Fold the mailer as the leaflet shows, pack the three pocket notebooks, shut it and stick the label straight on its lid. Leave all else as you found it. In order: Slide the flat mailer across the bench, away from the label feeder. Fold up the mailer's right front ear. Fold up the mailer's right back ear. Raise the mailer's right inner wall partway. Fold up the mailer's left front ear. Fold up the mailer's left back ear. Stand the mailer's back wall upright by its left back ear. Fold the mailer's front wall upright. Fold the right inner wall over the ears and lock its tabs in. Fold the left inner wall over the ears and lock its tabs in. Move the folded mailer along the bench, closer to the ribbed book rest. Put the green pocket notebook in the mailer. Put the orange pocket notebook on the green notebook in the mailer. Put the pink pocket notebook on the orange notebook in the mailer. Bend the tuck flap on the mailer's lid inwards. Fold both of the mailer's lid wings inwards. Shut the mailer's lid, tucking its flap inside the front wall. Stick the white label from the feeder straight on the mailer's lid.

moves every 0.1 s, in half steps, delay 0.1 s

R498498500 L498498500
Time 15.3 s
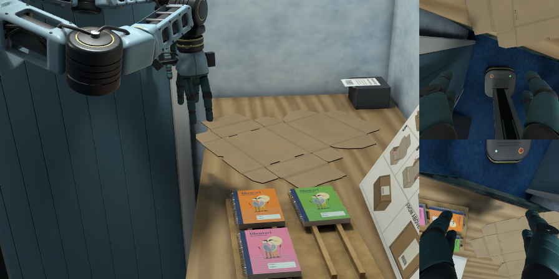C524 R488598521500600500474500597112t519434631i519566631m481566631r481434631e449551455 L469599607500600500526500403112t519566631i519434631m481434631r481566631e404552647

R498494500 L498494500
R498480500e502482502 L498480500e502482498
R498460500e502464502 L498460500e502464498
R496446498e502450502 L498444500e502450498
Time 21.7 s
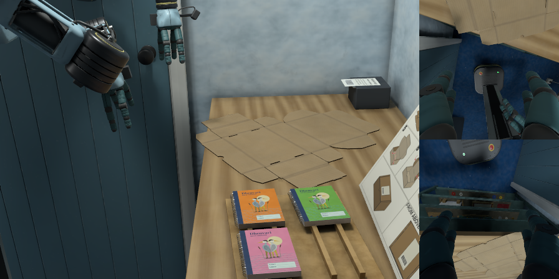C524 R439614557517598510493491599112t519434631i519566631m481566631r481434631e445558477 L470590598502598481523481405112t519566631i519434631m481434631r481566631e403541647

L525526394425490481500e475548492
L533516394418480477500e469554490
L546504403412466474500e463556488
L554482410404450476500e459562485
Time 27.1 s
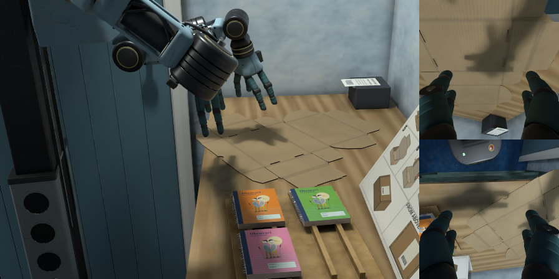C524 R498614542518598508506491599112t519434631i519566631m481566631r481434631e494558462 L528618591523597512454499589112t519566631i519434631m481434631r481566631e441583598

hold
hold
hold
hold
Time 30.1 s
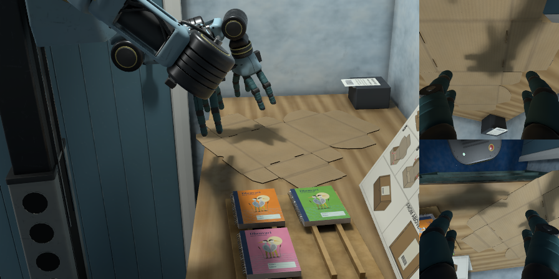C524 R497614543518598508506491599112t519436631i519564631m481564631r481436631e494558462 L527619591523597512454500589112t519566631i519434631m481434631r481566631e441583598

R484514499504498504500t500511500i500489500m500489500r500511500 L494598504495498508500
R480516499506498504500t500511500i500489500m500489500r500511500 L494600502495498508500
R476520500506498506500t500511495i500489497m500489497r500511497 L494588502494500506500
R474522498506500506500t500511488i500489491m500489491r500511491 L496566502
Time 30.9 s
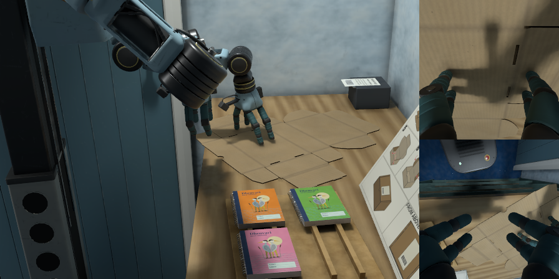C524 R490621543511598515505485599047t519470615i519533619m481533619r481467619e490561459 L526646592515599508453500588112t519566631i519434631m481434631r481566631e442583597

R468528500509498507500t500501498i500498497m500498497r500502497 L475514512500520500500
R470526502509498507500t500506497i500493497m500493497r500507497 L461514521500530500500
R472524504509500507500t500512493i500483490m500483490r500517490 L450512529500540500500i500502501
R474520504506500506500t500501499i500498499m500498499r500502499 L444512532498544500500
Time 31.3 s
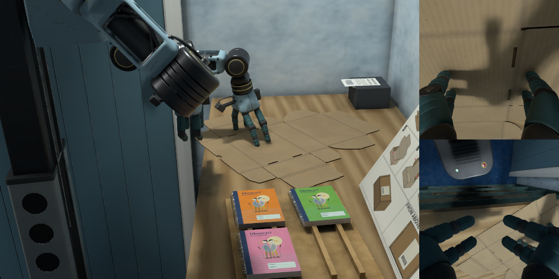C524 R484626542507598520505479598035t519474611i519526612m481526612r481474612e487563456 L524647593516598507462499593112t518566631i519431630m481434631r481566631e440583600

R476518504506500506500t500496500i500505499m500505499r500495499 L442512532498546498500i500505502
R480516501t500493503i500510503m500510503r500490503 L444512530498546498500e445496544
R484514501504498504500 L446512528498546500500i500507503e449494542
R488510501i500503501m500503501r500497501 L453512523498538500500t501498501i500507503
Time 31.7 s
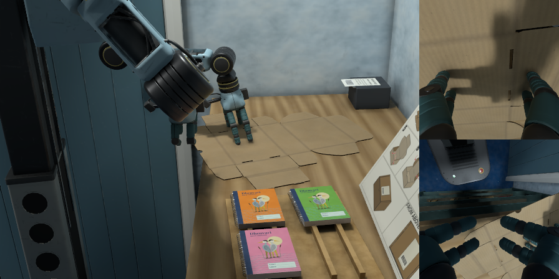C524 R480630543503597524505476597032t519475610i519524610m481524610r481476610e484565454 L515647598518598503488499599112t518567631i519430630m481434631r481566631e430583608

R492508501502500502500 L465510518498528500500i500508503
R494504502502500502500 L477510514498518500500
Li500509503
Lt501497501
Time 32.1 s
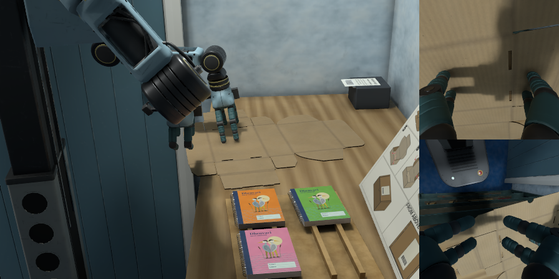C524 R478631543502597526505474596037t519474611i519527611m481527611r481473611e483565454 L509647601518598499506500600112t518567630i519431630m481434631r481566631e425582613

Li500509504
Lt502496502i500510504
hold
Li500511504
hold
R498500504 Lt501496502i500511504
Lt501495502i500512504
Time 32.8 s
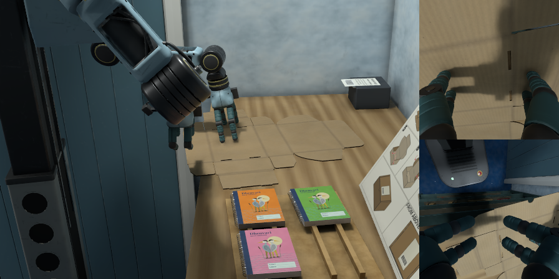C524 R478631543501596526505474596037t519474611i519527611m481527611r481473611e483565454 L509646601517598499508500600112t519567631i519432630m481434631r481566631e424582614

hold
hold
L490512503500506500500i500513504
L486514503500512500500t501495501
L480514503500522500500t501495501
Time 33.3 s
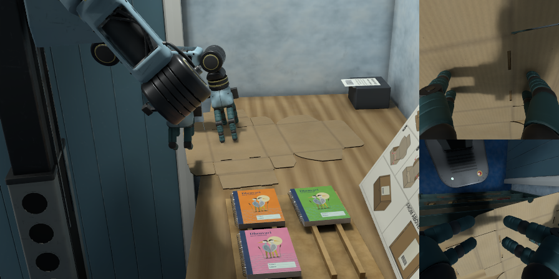C524 R478631543501596526505474596037t519474611i519527611m481527611r481473611e483565454 L509646601517598499509499600112t519567631i519432630m481434631r481566631e424582614

L478516501502526500500t501495501i500513504
L478516501502526500500
L482516501502520500500t500495502i500513505
L486516501502514500500i500514505
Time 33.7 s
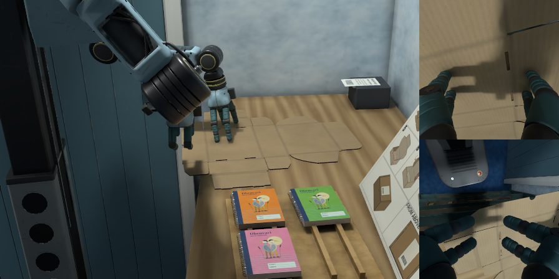C524 R478631543501596526505474596037t519474611i519527611m481527611r481473611e483565454 L506646601517598497522500598112t520566631i519433630m481434631r481566631e422580617

Lt499495502
hold
hold
R498512496508498499500 Lt498495502i500514505
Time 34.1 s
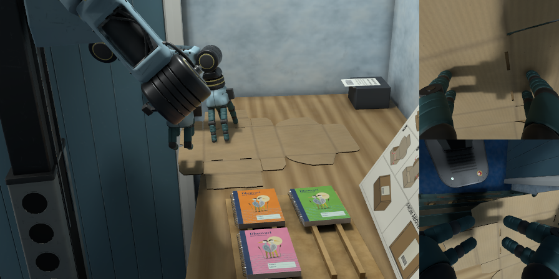C524 R478631543501596526505474596037t519474611i519527611m481527611r481473611e483565454 L506646601517599496524500597112t520566631i519433631m481434631r481566631e422580618

R497528492518496499500 Li500515505
R497548484530494500500
R495560480536492500500
R497570478538492499500
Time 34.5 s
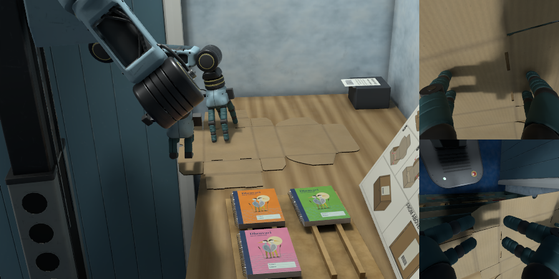C524 R478637541501593538503462592037t519474611i519527611m481527611r481473611e481565449 L506646601516599496524500597112t519566631i519433631m481434631r481566631e422580618

R495574482536494500500
R495574490528496498500 Lt499495503i500515504
R498566500518498499500
R499544522506500500500
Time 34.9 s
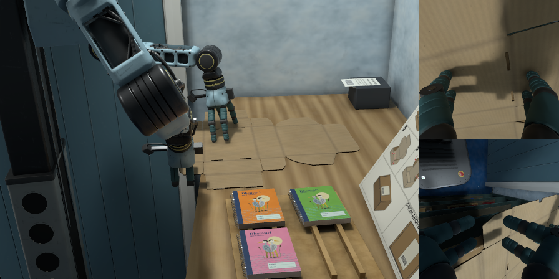C524 R477650539499583556499444583037t519474611i519527611m481527611r481473611e475566443 L505646601516599496524500597112t519567631i519434631m481434631r481566631e422580618

R503516542496500500500
R506486554488500499500e519512545 Lt499494502
R512464551484500499500
R513446543486500499500
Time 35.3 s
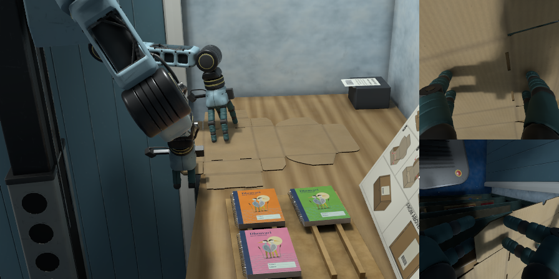C524 R478652546499584554499446584037t519474611i519527611m481527611r481473611e475569449 L505646601517599496524500597112t519567631i519434631m481434631r481566631e422580618

R515434537490500501500
R511434543496500500500
R506438556502500500500 Lt499494501i500515505
R501454568508500499500
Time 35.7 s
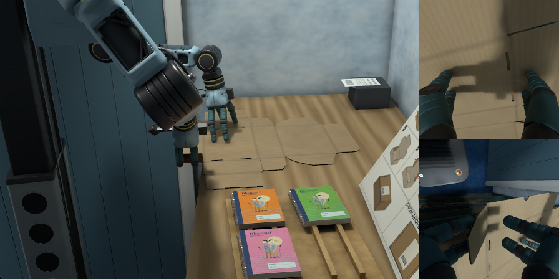C524 R480641553500587549499451587037t519473611i519527611m481527611r481473611e480568453 L505646601516599496524500597112t518566631i519434631m481434631r481566631e422580618

R497472576512500499500t500500499
R497496580514500501500 L494516502t499494502
R497516578512500501500r500501499
R499538570508500499500 Li500516505
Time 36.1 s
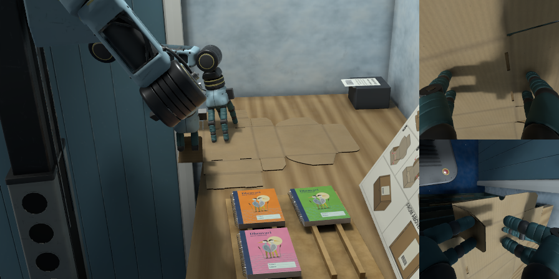C524 R480637566499583555499445583037t519474611i519527611m481527611r481473611e481570461 L505646601516599496524500597112t518566631i519433631m481434631r481566631e422580618

R498550556
R498540534
R499516512
R501478484498500500500r500499501 Li500517505
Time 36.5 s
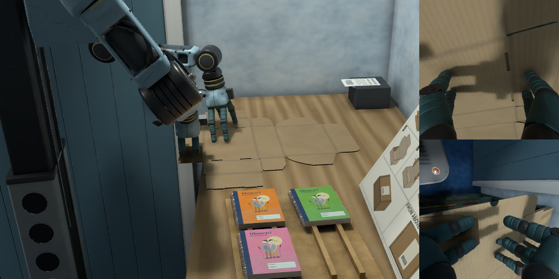C524 R480644575499582557499443582036t519474610i519527611m481527611r481474610e479573472 L505646601516599496524500597112t518566631i519433631m481434631r481566631e422580618

R501452458494500500500t500499501 Lt500494503
R504448434486500499500e526472444
R513460419476500500500e529468448
R541478421470500500500e533464462
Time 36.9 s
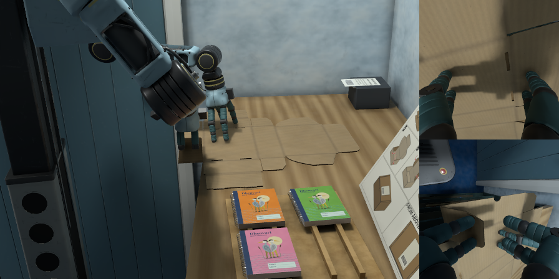C524 R481637567500585553499447585037t519473611i519527611m481527611r481473611e481571466 L505646601516599496525500597112t518566631i519433631m481434631r481566631e422580618

R569494429468500500500e537462479 Li500517505
R595508445472500500500
R607518459476500500500
R614522466478500499500
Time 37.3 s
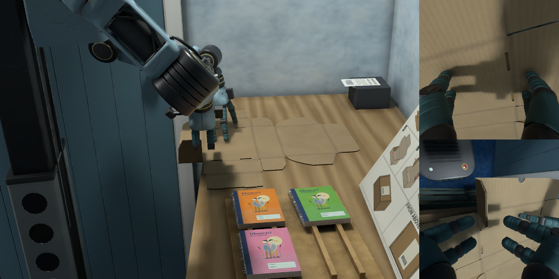C524 R493637554500593537499463593037t519473611i519527611m481527611r481473611e487564461 L505646601516599496525500597112t519566631i519433631m481434631r481566631e422580618

R616524470478500499500
R616524470478500499500
R614524470478500499500
R612524470480502499500 Li500518505
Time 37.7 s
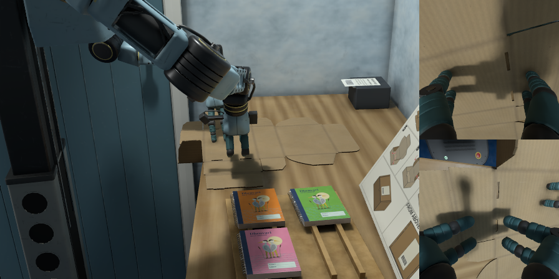C524 R517642547499597523499477597037t519473611i519527611m481527611r481473611e493560468 L505646601516599496525500597112t519566631i519433631m481434631r481566631e422580618

R606524473482502499500
R583530480484500499500
R555536490490500497500
R528538498494500496500
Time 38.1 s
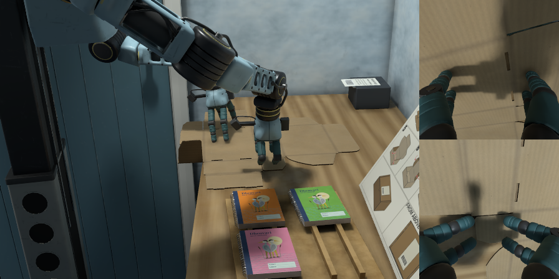C524 R532646543499599514499486599037t519473611i519527611m481527611r481473611e495558477 L505646601516599496525500597112t519566631i519434631m481434631r481566631e422580618

R510534503 Lt499494502
R501522510
R499510514
R497506512 Li500518506
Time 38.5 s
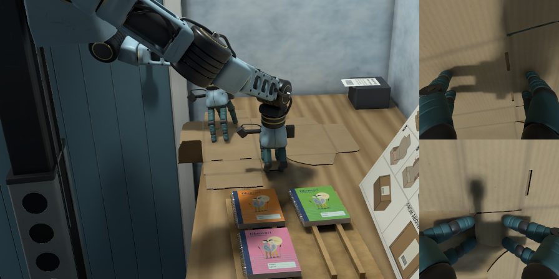C524 R535651543500599512499488599037t519473611i519527611m481527611r481473611e494559484 L505646601516599496525500597112t518566631i519434631m481434631r481566631e422580618

Lt500494502
hold
Li500518505
hold
R499504508 Lt500494502
R497504514
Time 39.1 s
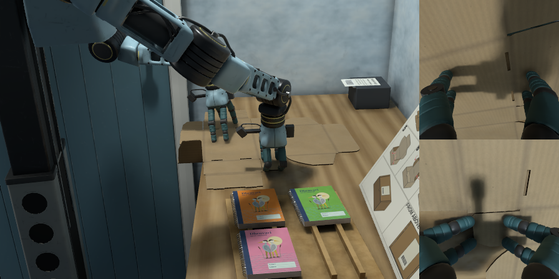C524 R535651544500599512499488599037t519473611i519527611m481527611r481473611e493559485 L505646601516599496525500597112t519566631i519434631m481434631r481566631e422580618

R497502520
R497492520
R497480518 Li500517504
R497468518t500501499r500501499 Lt499493502
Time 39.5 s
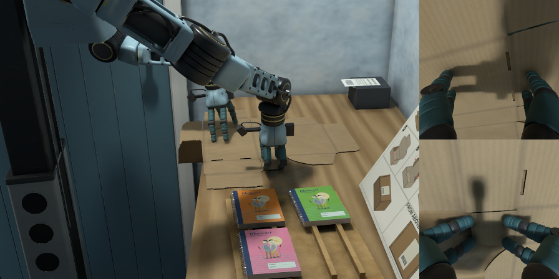C524 R535651545500599512499488599038t519472612i519527611m481527611r481472612e493559487 L505646601516599495525500597112t519567631i519435632m481434631r481566631e422580618

R495458520504500500500t500503499i500497499m500497499r500504499e517482481
R496450526510500499500t500506497i500492496m500492496r500509496e518482475
R494446534516500501500t500510495i500488494m500488494r500514493 Li500516504
R495448546518500501500t500508496i500492496m500492496r500511495 Lt499493503
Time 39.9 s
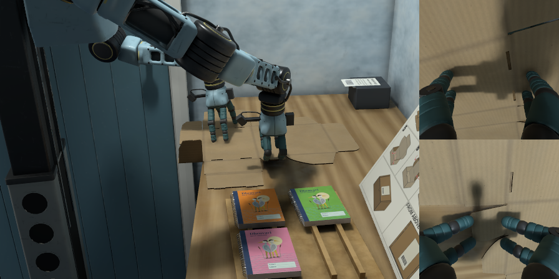C524 R535643547500599515499485599033t519473612i519522609m481522609r481473612e496557483 L505646601516599495525500597112t519566631i519435631m481434631r481566631e422580618

R495458548520500501500t500504498i500498499m500498499r500505497 Li500515504
R495480514524500500500t500499500i500503501m500503501r500501500 Li500514504
R496502470528500500500t500498501i500505503m500505503r500499501 Li500513504
R500526438530502500500t500496502i500508503m500508503r500494502
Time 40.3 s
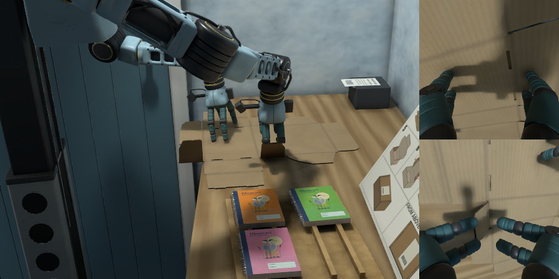C524 R534636552500596528498473596025t519478608i519518607m481518607r481480608e497556478 L505646601516599496525500597112t518565631i519435631m481434631r481566631e422580618

R501542432530500502500i500507504m500507504r500494503
R499558454526500500500t500497502r500495502 Lt499495502i500514505
R499562480520500501500
R499546518 Lt499495502
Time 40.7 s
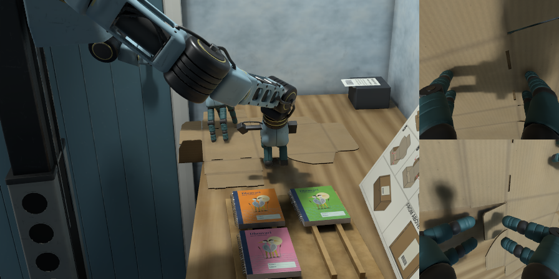C524 R534644542499590544499456590035t519474611i519525611m481525611r481474611e492560465 L505646601516599496525500597112t518565632i519435632m481434631r481566631e422580618

R499518544506500500500i500501500m500501500 Li500513504
R498484554 Lt499496501
R499458550504500500500 Li500512504
R500444552504500500500
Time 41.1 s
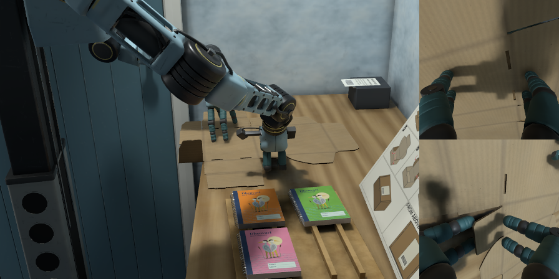C524 R534646549499588548499452588037t519473611i519526611m481526611r481474611e491563471 L505646601516599496525500597112t518565632i519435632m481434631r481566631e422580618

R500444558506500500500 Lt500497501
R499458570508500499500e512488531
R497474576512500501500e505494546 Li500511503
R497496580514500501500
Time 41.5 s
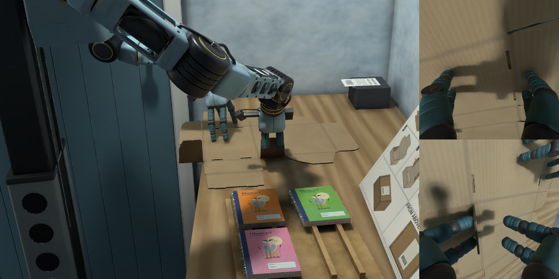C524 R534637561499585552499448585037t519473611i519526611m481526611r481473611e493561476 L505646601516599496526500597112t519565631i519435632m481434631r481566631e422580618

R499516578512500499500
R499538568508502499500t500501499 Lt499497501
R500550556 Lt499498501i500510503
R498542534
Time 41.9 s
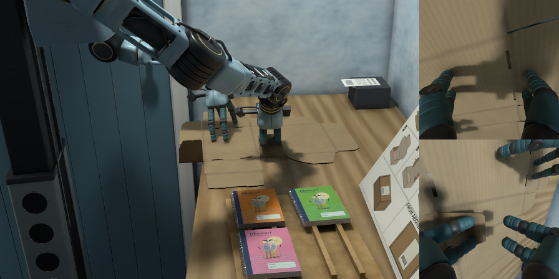C524 R534641573499582557499443582037t519474611i519526611m481526611r481473611e491562487 L505646601516599496526500597112t519565631i519435631m481434631r481566631e422580618

R499518512
R501482484498500498500
R501454458494500498500 Li500510503
R495450432486500499500
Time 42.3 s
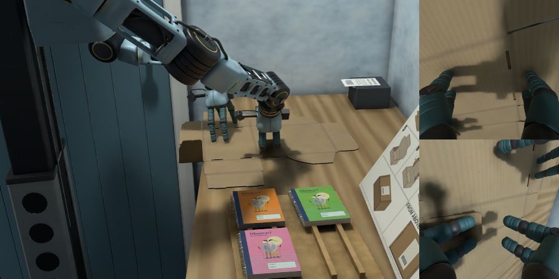C524 R534642574500582557499443582036t519474610i519526611m481526611r481474611e489562494 L505646601516599496525500597112t518565631i519435631m481434631r481566631e422580618

R488458417476500500500t500499501 Lt500499501
R470470410468500502500e528472408 Li500509503
R452478407464500502500
R435492406464498500500
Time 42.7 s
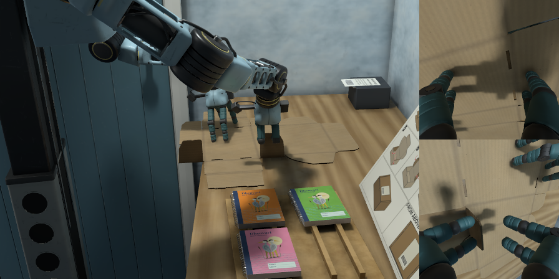C524 R531635559500590544499456590037t519473611i519526611m481526611r481474611e494559476 L505646601516599496526500597112t519566631i519435631m481434631r481566631e422580618

R430502407468498500500 Li500508504
R431514404472500502500
R437522400474500502500 Li500508503
R443526400476500502500 Lt500499500i500507503
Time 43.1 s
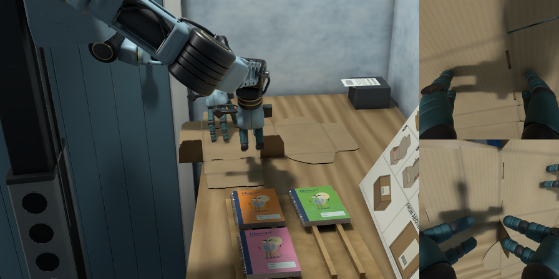C524 R519635542501596527499473596037t519473611i519526611m481526611r481474611e495556462 L505646601516599496526500597112t519566632i519435632m481434631r481566631e422580618

R445526405478500501500
R455522423482500501500 Li500507502
R466516442486500503500
R482510467
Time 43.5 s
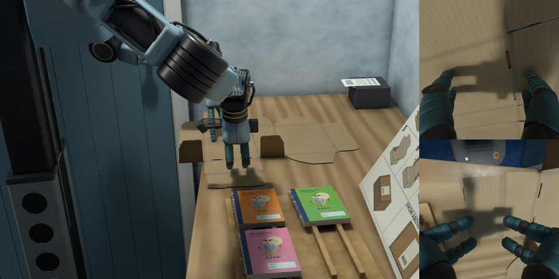C524 R510640526501599515499485599037t519473611i519526611m481526611r481474611e491556451 L505646601516599495526500597112t519566631i519435632m481434631r481566631e422580618

R491504487 Li500506502
R498502496498500500500
R500500500 Lt499499500
hold
Li500506502
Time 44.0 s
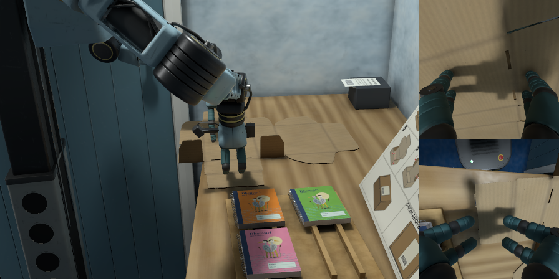C524 R509640523500599513499487599037t519473611i519526611m481526611r481474611e490555448 L505646601516599496526500597112t519566631i519435631m481434631r481566631e422580618

Li500505502
hold
R502500502
hold
Li500505502
Lt500500501
hold
